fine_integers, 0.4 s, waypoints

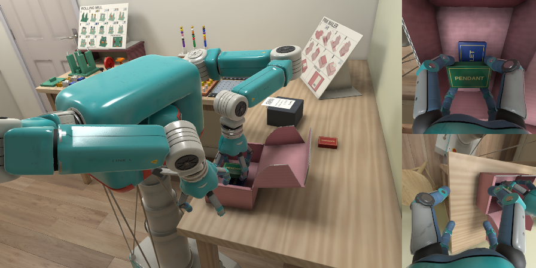R 400 -130 135, -15 37 -92, 38 88 29, 89, tips 0 -52 123, 51 0 123, 0 51 123, -51 0 123. L 340 60 53, -1 -1 -100, 40 92 -1, 72, tips 0 44 123, 42 0 123, 0 -42 123, -41 0 123. Base. Camera 749 -489 609, -59 62 -52, 76 64 -11
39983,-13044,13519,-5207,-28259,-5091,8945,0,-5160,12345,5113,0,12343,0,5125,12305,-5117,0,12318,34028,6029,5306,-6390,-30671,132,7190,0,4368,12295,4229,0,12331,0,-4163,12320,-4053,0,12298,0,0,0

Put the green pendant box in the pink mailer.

39984,-13054,13510,-5207,-28258,-5090,8971,0,-5184,12344,5222,0,12329,0,5139,12291,-5153,0,12317,34053,5984,3405,-6375,-30688,131,5733,0,3940,12319,3523,-100,12234,-200,-3263,12220,-3253,-200,12198,-1,0,0
